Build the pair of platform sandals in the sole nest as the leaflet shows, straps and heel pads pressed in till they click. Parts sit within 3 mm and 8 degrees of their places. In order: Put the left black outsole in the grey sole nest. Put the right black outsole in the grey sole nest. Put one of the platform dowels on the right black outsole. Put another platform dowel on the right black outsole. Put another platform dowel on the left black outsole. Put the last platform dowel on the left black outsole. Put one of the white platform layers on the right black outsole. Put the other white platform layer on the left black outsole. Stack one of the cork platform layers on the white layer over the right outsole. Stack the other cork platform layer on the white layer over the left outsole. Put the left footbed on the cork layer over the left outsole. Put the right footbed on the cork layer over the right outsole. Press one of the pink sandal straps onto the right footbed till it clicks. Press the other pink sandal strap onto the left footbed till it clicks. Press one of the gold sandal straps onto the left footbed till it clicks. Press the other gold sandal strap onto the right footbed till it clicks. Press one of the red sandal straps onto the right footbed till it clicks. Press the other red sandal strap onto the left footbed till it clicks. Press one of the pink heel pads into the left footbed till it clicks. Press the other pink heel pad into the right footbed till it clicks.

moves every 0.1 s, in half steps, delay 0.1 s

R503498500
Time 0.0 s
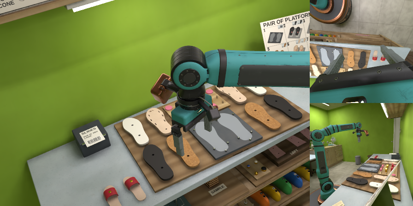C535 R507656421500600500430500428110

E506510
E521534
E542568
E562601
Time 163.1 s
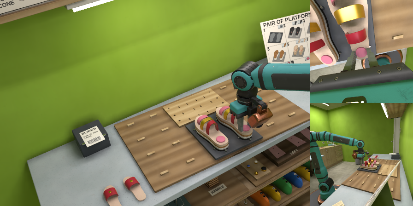C535 R559714495500600500590500543038

hold
R503496499
R503486499
R501472498
R501450498
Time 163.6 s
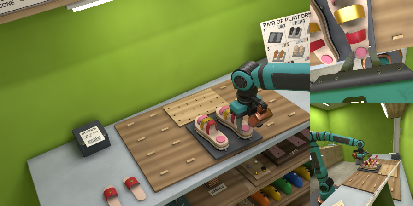C535 R559713495500600500590500543042

R501430498500500500540
R501408498500500500540
R501392498500500500540
R503386499500500500538
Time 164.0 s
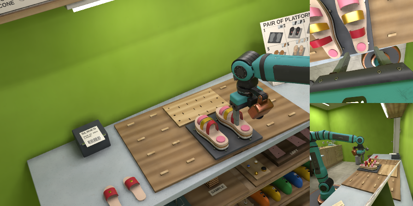C535 R559702494500600500590500543082

R503392499
R503412499
R501434498
R501458498
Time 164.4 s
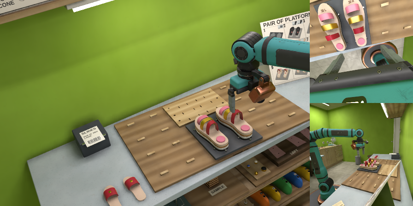C535 R559686494500600500590500543110

hold
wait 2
R503496499
hold
hold
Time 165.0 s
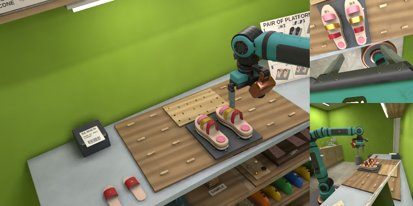C535 R559682495500600500590500543110

hold
R500498500
hold
hold
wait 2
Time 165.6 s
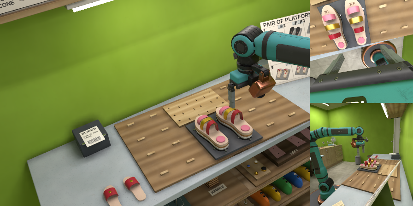C535 R559682495500600500590500543110

hold
hold
hold
hold
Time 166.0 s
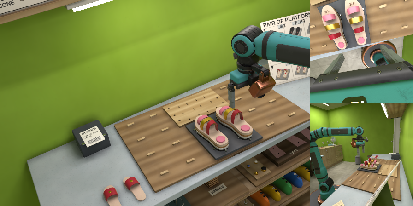C535 R559682495500600500590500543110

hold
hold
hold
hold
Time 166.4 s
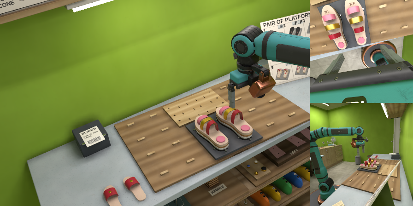C535 R559682495500600500590500543110

done
